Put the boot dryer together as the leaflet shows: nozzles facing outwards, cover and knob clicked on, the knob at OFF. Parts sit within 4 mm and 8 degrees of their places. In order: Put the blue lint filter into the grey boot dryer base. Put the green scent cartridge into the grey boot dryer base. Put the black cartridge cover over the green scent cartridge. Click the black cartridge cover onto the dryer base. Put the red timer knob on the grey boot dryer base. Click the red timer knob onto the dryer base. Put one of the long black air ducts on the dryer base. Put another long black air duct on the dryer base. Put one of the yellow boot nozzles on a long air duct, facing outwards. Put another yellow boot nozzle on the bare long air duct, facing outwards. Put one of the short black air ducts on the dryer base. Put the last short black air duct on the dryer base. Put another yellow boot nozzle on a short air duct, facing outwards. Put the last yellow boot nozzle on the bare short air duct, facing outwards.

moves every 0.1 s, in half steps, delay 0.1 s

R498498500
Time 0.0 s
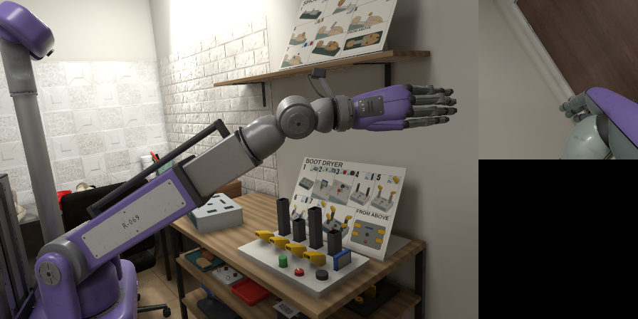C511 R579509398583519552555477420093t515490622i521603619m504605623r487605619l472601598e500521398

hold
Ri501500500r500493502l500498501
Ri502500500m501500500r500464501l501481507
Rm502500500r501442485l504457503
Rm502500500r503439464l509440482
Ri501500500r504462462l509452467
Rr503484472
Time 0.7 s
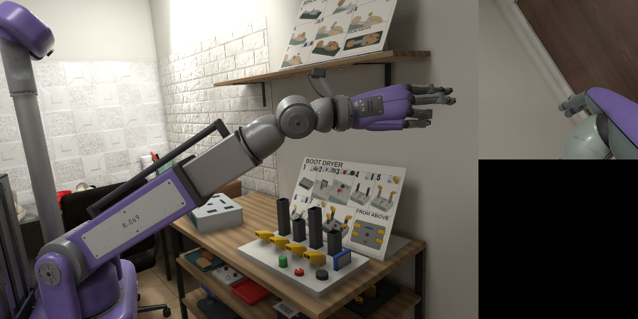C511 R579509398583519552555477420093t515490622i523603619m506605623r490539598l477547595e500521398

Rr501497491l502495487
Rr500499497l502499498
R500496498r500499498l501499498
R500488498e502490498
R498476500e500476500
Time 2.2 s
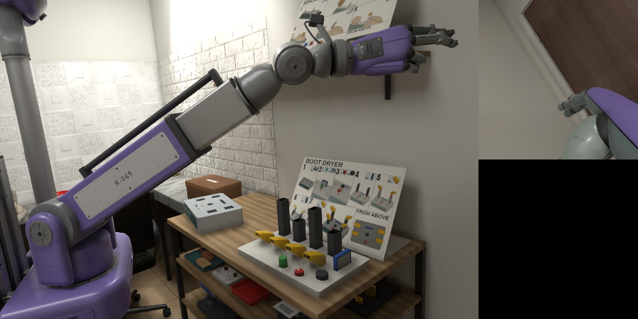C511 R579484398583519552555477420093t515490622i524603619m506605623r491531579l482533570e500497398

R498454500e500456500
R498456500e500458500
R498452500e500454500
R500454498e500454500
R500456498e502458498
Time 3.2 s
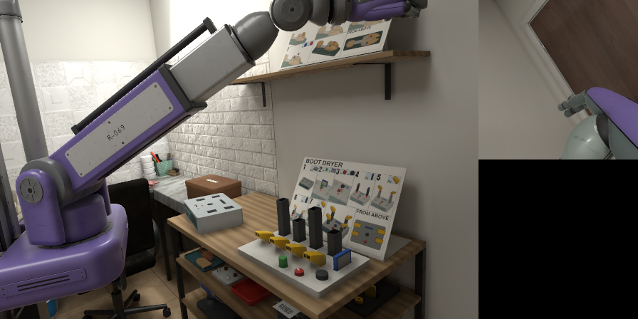C511 R579462398583519552555477420093t515490622i524603619m506605623r491531579l482533570e500474398

hold
hold
hold
hold
R499520510495500509500t500504500i500497501m500497500
R500544522488500519500t500507500i500494502m500493500
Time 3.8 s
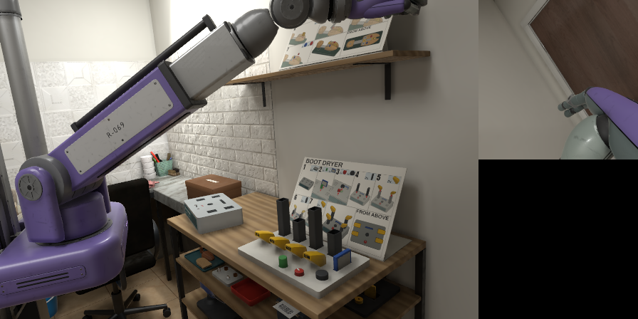C511 R579462398583520552555477420093t515490622i524603619m506605623r491531579l482533570e500474398

R499562530482498526500t500510500i500492503m500490500
R497572530481498530500t500510500i500492502m500489500
R495582533481500532500t500511500i500491502m500489500
R495588535481500534500t500511500i500490501m500489500
R493590537481500534500t500510500i500490501m500489500
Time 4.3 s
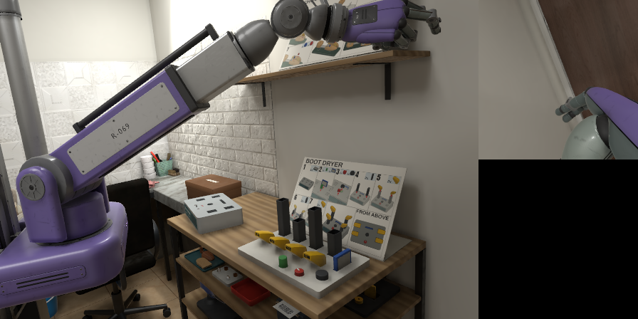C511 R578479405576544548561479423074t515503622i524593622m506592623r491531579l482533570e500477404

R491592537481500534500t500507500i500490500m500489500
R490594539483502534500t500506500i500490500m500489500
R490594539485502534500t500505500i500489500m500489500
R488592541487502531500t500506500i500489500m500490500
R488594543487502531500t500507500i500495500m500495500
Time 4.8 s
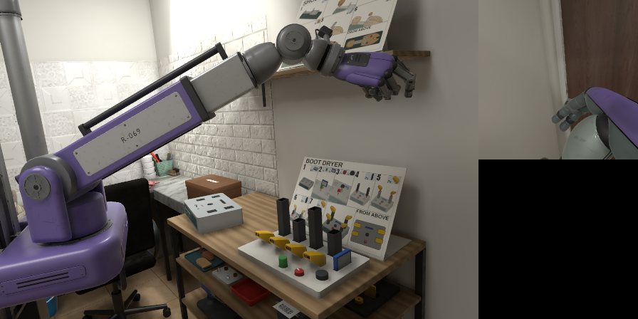C511 R575507416557573538565487425042t515516622i524574623m506572623r491531579l482533570e504488418

R488592545487504529500t500507500i500495500m500496500
R488592547488504525500t500507500
R488590549490504523500t500504500i500497500
R489590551490504523500t500501500
R487588555490504521500t500506498i499496499m500497499r500500498l501500499
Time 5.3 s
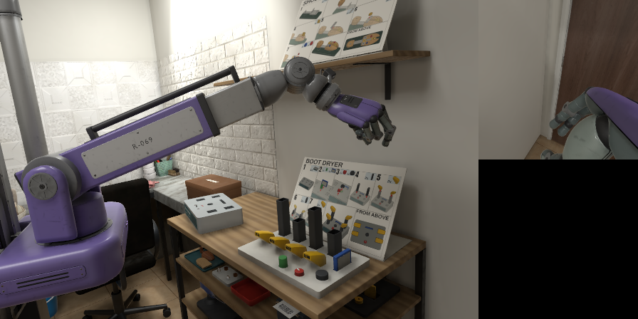C511 R572533428540587527565494424027t515525622i524567623m506567623r491531579l482533570e508500433

R487588555492502519500t500503500i500499500m501500500r500500499l500500501
R487588555492502517500i500501500m500501500l500500501
R485588554492504517500
R483588554492504517500i500501500
R483592554492504517500
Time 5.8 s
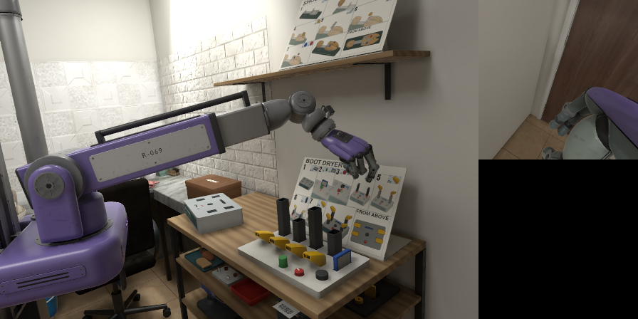C511 R568557443526595519563498422024t515528622i524567623m506567623r491531578l482532570e511516448

R483592550490502517500
R480594544490502519500
R484596540488504521500
R487596537488504521500
R490594541488502519500
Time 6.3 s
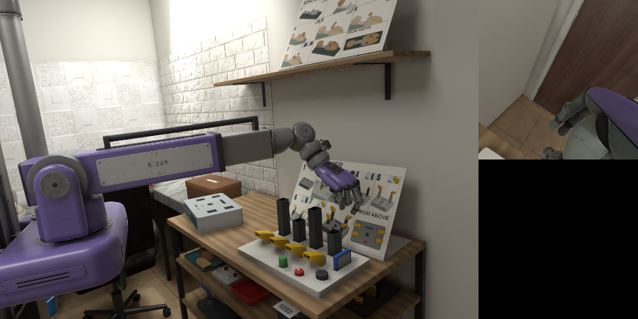C511 R563582454511599508560500420024t515528622i524567623m506567623r491531578l482532570e515535463

R490588543488502517500
R491580537491500511500
R494566523495500507500
R497538508
hold
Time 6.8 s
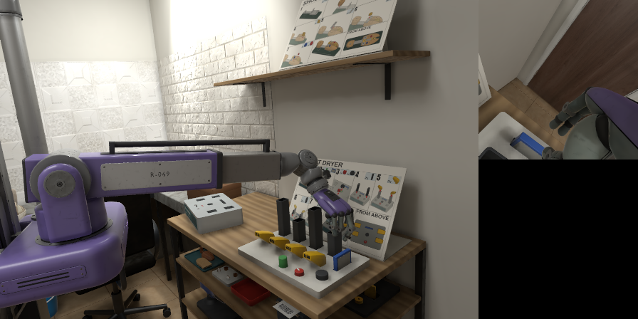C511 R561603463500600500559500420024t515528622i524567623m506567623r491531578l482532570e519550473

hold
hold
hold
hold
R498496496
hold
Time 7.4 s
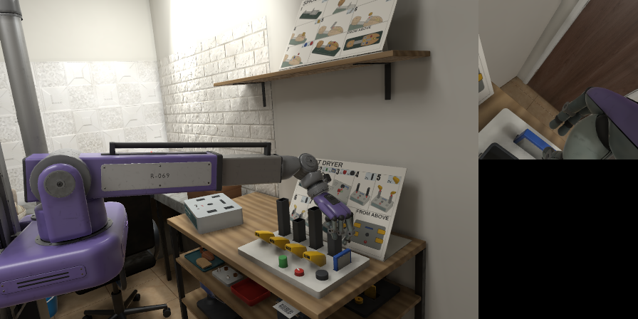C511 R561604463500600500559500420024t515528622i524567623m506567623r491531578l482532570e519550473

R498496496
hold
hold
R501512494
R505526489
R505538491
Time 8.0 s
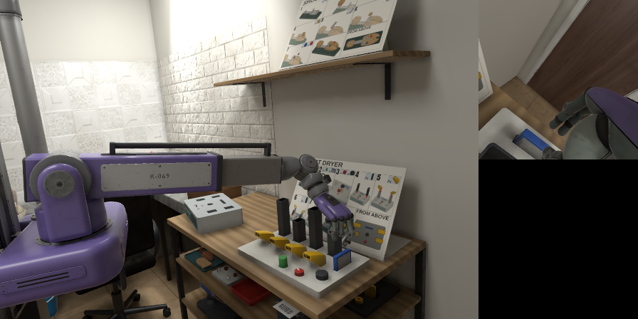C511 R562606462500600500559500420024t515528622i524567623m506567623r491531578l482532570e519552472

R501544494
R498540498
R498530498
R498516498
hold
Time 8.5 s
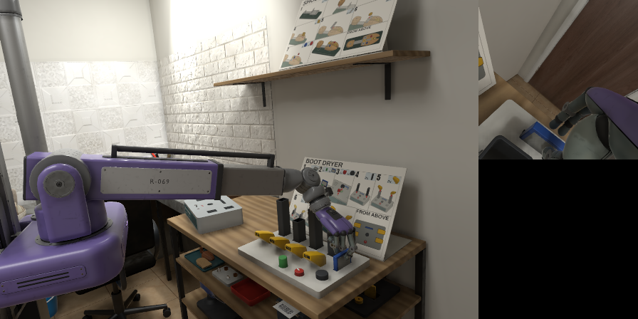C511 R562615461500600500559500420024t515528622i524567623m506567623r491531578l482532570e520560472

hold
Rt500503500i500499500m500498500
Rt500506500i500496500m500495500
Ri500496500
Rt500506500i500495500m500495500
Rt500505500i500495499m500495500
